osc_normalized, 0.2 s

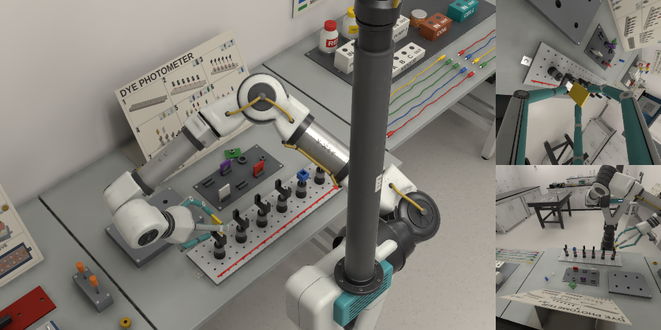R 422 19 160, 8 -70 -71, 0 -71 71, 43, tips 0 -33 199, 26 12 201, -19 10 200. Base. Camera -328 556 1406, 51 -43 -75, -65 -76 0

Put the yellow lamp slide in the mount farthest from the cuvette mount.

[-0.012, -0.003, -0.014, 0.012, -0.139, 0.043, 0.69, 0.000, 0.000, 0.000, 0.000, 0.000, 0.000, 0.000, 0.000, 0.000, 0.000, 0.000, 0.000]
